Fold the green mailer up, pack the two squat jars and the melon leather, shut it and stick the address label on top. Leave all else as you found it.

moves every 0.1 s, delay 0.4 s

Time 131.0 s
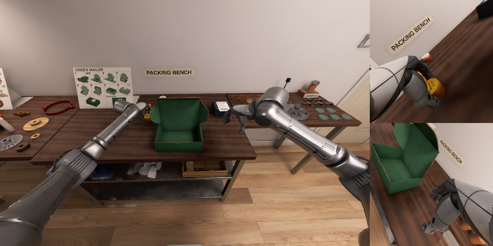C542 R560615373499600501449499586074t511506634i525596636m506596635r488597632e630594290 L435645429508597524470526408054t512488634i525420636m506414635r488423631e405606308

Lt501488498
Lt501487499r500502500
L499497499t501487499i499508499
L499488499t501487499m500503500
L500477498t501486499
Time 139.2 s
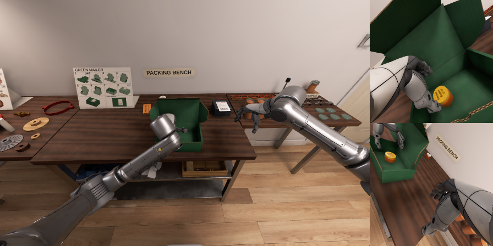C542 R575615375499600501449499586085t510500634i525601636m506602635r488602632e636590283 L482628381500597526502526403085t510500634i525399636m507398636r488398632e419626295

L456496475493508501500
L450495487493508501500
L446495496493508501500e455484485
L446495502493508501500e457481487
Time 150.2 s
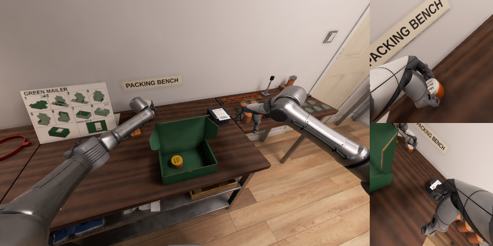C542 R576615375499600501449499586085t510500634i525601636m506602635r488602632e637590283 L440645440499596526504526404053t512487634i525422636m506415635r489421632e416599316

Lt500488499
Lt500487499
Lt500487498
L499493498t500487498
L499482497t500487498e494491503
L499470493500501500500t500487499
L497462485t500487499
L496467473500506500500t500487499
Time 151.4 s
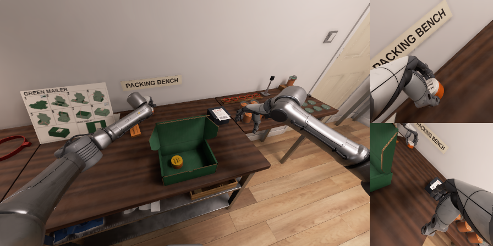C542 R576615375499600501449499586085t510500634i525601636m506602635r488602632e637590283 L440635437499596526503526404050t513486634i525422636m506416635r489421631e409596315

L494495441499520500500t500487499
L494495442499520499500t500487499
L494495442498520499500t500487499
L494495442498520500500t500487499
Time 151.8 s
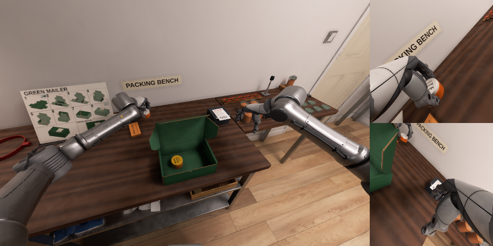C542 R576615375499600501449499586085t510500634i525601636m506602635r488602632e637590283 L438628414506596526478527406050t513486634i525422636m506416635r489421631e382596299

L494494442499520500500t500487499
L494494442499520499500t500487498
L494495442499520499500t500487498
L495495443499520500500t500487498
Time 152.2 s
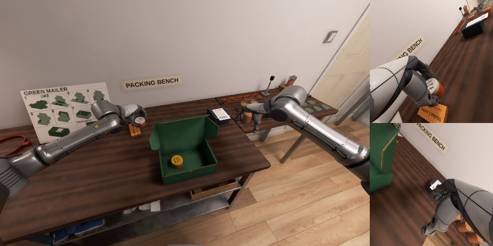C542 R576615375499600501449499586085t510500634i525601636m506602635r488602632e637590283 L436626393512596524455527415050t513486634i525422636m506416635r489421631e368590287

L498494445499520500500t499487499
L505495448498520499500t499487499
L513496453498520499500t499487499
L518496457499520500500t499487499r500501500
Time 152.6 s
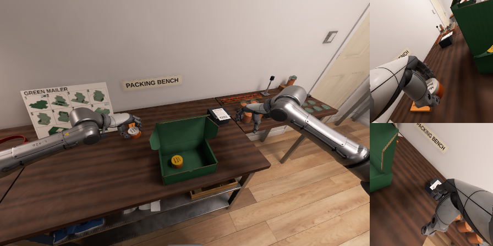C542 R576615375499600501449499586085t510500634i525601636m506602635r488602632e637590283 L434624369518596520433527431050t513486634i525422636m506416635r489421631e355577272

L520495459499520500500t499487498
L522496458499520500500t499487498
L522496458499520500500t499487498
L523496461499520500500t499487499e502503507
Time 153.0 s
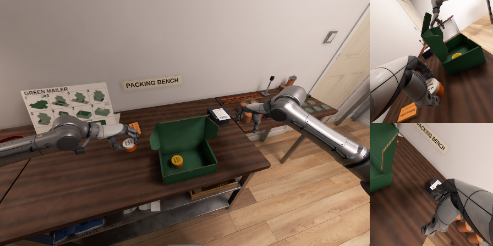C542 R576615375499600501449499586085t510500634i525601636m506602635r488602632e637590284 L436623347523596513416526452050t513486634i525422636m506416635r489421631e349563263

L526496466499518499500t499487499e505506513
L534497478499513499500t499487499
L544498493500504500500t499487499
L552498505500497500500t499487499
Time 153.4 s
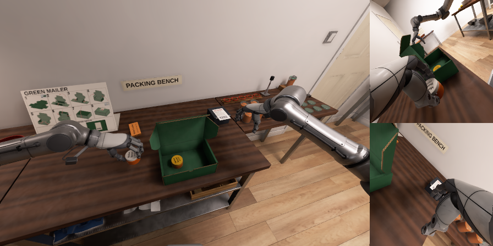C542 R576615375500600501449499586085t510500634i525601636m506602635r488602632e637590284 L445621330525597506406526478050t513486634i525422636m506416635r489421631e349561262

L556498509500495499500t499487498
L556498511500495499500t499487498
L556499511501495499500t499487498
L551499512501492499500t499487499
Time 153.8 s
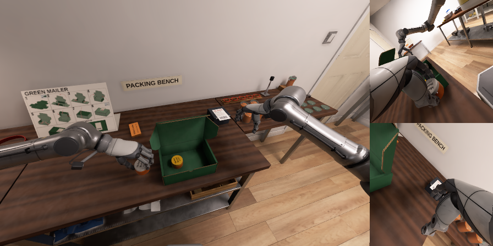C542 R576615375500600501449499586085t510500634i525601636m506602635r488602632e637590284 L459621321525597501403525495050t513486634i525422636m506416635r489421631e352567270

L543500512501488499500t499487499
L536500514501484499500t498487499
L531500514501481499500t498487499
L528501514501480499500t498487498m500504499
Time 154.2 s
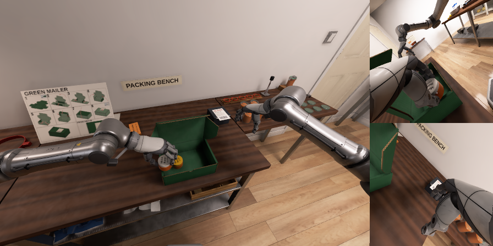C542 R576615375500600501449499586085t510500634i525601636m506602635r488602632e637590283 L483621325525597502404525488050t513486634i525422636m506416635r489421631e365582288

L527501514501480500500t498487498
L527502514501480500500t498487498
L528502514501480500500t498487498
L521501511501484500500t498487498
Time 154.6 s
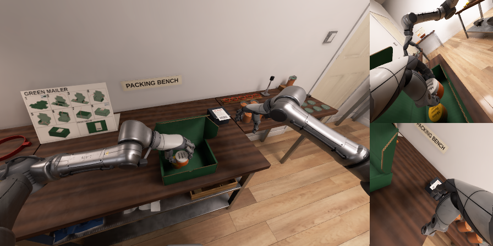C542 R576615375500600501449499586085t510500634i525601636m506602635r488602632e637590283 L499621331524597507409526468050t513486634i525422636m506416635r489421631e381599296

L510500505501491500500t498487498
Lt498487499
Lt498487499
Lt498487499
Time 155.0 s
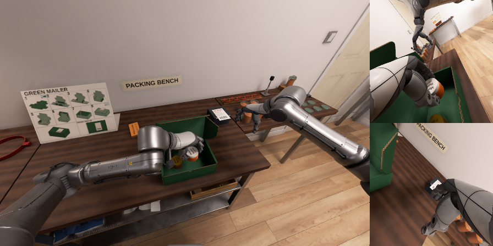C542 R576615375500600501449499586085t510500634i525601636m506602635r488602632e637590283 L510622338521597514421526444050t513486634i525422636m506417635r489421631e399612300

Lt498487498m500503499
Lt498487498
L500499501t498487498
Lt498487498
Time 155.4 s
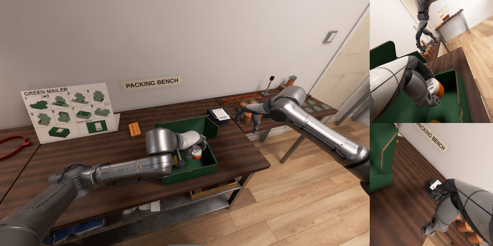C542 R575615375499600501449499586085t510500634i525601636m506602635r488602632e637590284 L513623339520597516426526438050t513486634i525423636m506417635r489421631e404615300

Lt498487498
Lt498487498
Lt498487498
L499500499500499500500t498487499r501501500
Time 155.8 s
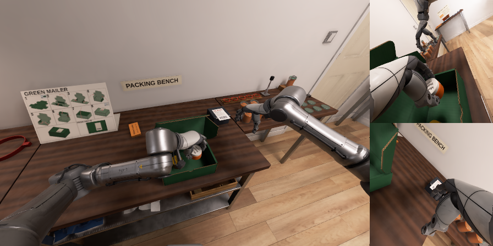C542 R576615375499600501449499586085t510500634i525601636m506602635r488602632e636590283 L513623340520597516426526438050t513486634i525423636m506416635r489421631e404615300

L498506502500493500500t497487499
L498511505500487500500t497487499
L499514507501484500500t497487498
L499515507501484500500t497487498
L499518506500485500500t497487498
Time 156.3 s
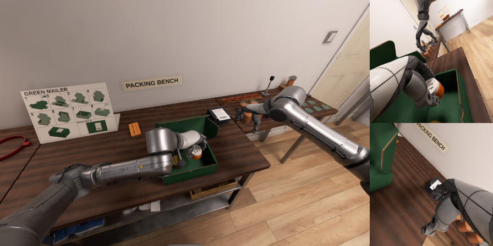C542 R576615375499600501449499586085t510500634i525601636m506602635r488602632e637590283 L513623340520597516426526438050t513486634i525423636m506416635r489421631e405615300

L499521506500487500500t497487498
L499527505501492500500t497487498
L499530503t497487498
L498524501t497487498
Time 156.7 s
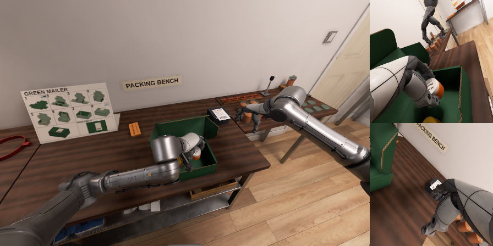C542 R576615375499600501449499586085t510500634i525601636m506602635r488602632e636590283 L513629343516597520441526424050t513486634i525423636m506416635r489421631e411623296

L498514500500500500500t497487499
L499507499t497487499
L500504498t497487499e498500501
Lt497487498
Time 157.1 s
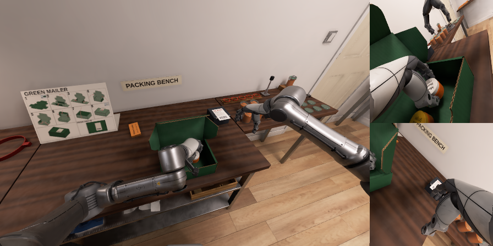C542 R575615375499600501449499586085t510500634i525601636m506602635r488602632e636590284 L512640346513597522451526417050t513486634i525423636m506416635r489421631e414630290

L499501499t497487498r500502500
Lt497487498
Lt497487498
L499499499t497487499
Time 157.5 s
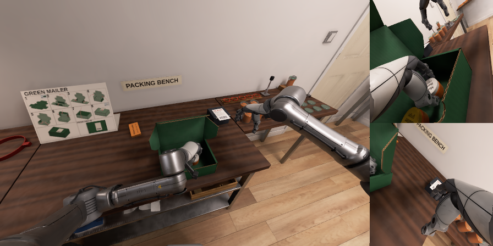C542 R575615375499600501449499586085t510500634i525601636m506602635r488602632e636590284 L512645346513597522451526417050t513486634i525422636m506416635r489421631e413631288

Lt497487499
Lt497487499
Lt497487498
L499499499t497487498
Lt497487498
Lt497487498
Lt497487498
Lt497488499
Lt498494500i500503500m500502500r500501500
L499500499t500501500i500499500m500499500r500499500
L499501499
Li500499500m500499500r500499500
Lt500501500i500499500m500499500r500499500
Lt500502500i500499500m500498500r500498500
Lt499505500i500494500m500495500r500494500
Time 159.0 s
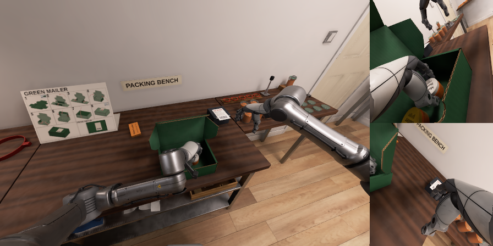C542 R575615375499600501449499586085t510500634i525601636m506602635r488602632e636590284 L512644346513597522451526417052t512487634i525422636m506416635r489421632e413630288

Lt499507500i500488500m500492500r500488500
Lt499508500i500484500m500489500r500485500
Lt499509500i500485499m500488500r500485500
Lt498510500i500487499m500488500r500487499
Lt498509500i500490500m500490500r500490499
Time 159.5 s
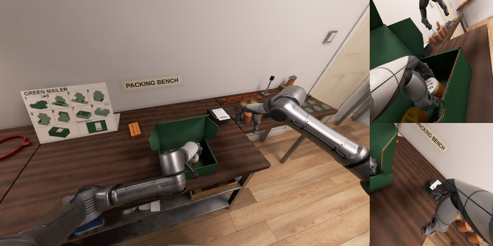C542 R575615375499600501449499586085t510500634i525601636m506602635r488602632e636590284 L512645346513597522451526417057t512489634i525419636m506413635r489418632e413630288

Lt499505500m500495500
Lt500501500
Lt500499500
hold
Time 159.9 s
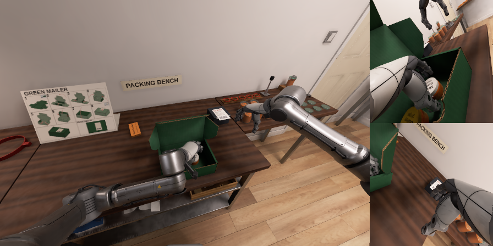C542 R575615375499600501449499586085t510500634i525601636m506602635r488602632e636590284 L512645346513597522451526417084t510500634i525400635m506399635r489400632e413630288

hold
L500498499
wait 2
L499496499
L499492499
L499482498
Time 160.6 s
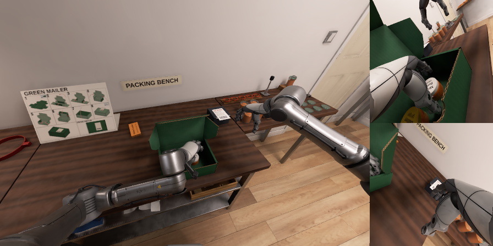C542 R575615375499600501449499586085t510500634i525601636m506602635r488602632e636590284 L512645346513597522451526417094t510504634i525394636m507394635r489394631e413630288

L499471497
L500466495500504500500
L501468492500509500500
L501473490500514500500
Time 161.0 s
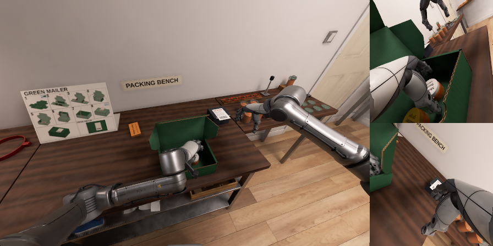C542 R575615375499600501449499586085t510500634i525601636m506602635r488602632e636590284 L512643346513597522451526417094t510504634i525394636m507394635r489394631e413630289

L500479490500517500500e481477516
L498484489500519500500
L493486488500520499500
L486490486499519499500
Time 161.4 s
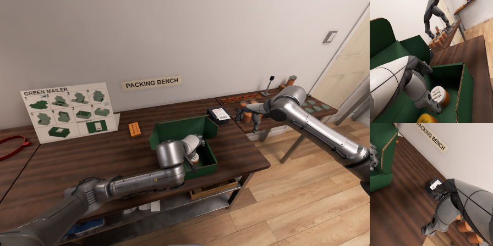C542 R575615375499600501449499586085t510500634i525601636m506602635r488602632e636590284 L513631344515597521446526420094t510504634i525394636m507394635r489394631e413625294

L478494485499519500500
L473496484499519500500
L471497485500519499500
L471497485500519499500
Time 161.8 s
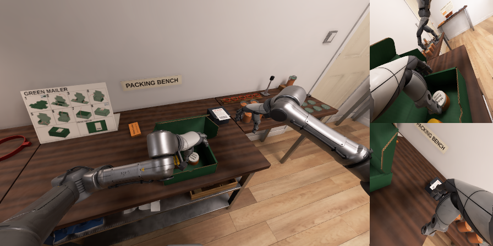C542 R575615375499600501449499586085t510500634i525601636m506602635r488602632e636590284 L512623340520597517426526438094t510504634i525394636m507394635r489394631e404616299

L471498485499520500500
L467498485499517500500
L462498485499514500500
L455499485499510500500
